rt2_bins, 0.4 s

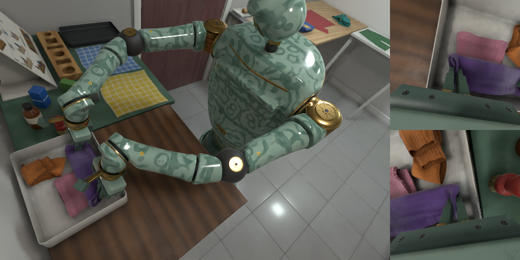R 680 -222 30, 20 -2 -98, -4 -100 1, 10. L 686 -8 55, 32 -3 -95, -3 -100 2, 6. Base. Camera 714 263 716, -51 -37 -78, -76 62 21

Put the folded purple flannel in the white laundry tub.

0 128 128 128 128 128 128 204 128 128 127 128 128 128 203 128 128 128
